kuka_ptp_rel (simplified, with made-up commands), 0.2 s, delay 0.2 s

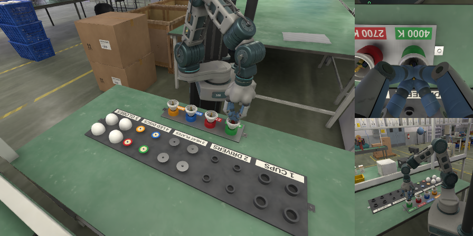R joints 78 -107 12 117 0 50 16, 386 -2 94, 0 0 -100, 97 23 0, 1, tips 0 -10 158, 10 0 158, 0 10 159, -10 0 158. Torso joints 538. Base. Camera 926 -264 575, -75 3 -66, 7 100 -3

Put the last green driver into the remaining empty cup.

PTP_REL {A1 -0.03, A2 0.02, A3 0.53, A4 0.35, A5 0.00, A6 -0.88, A7 0.01}
GRIP(0.0)
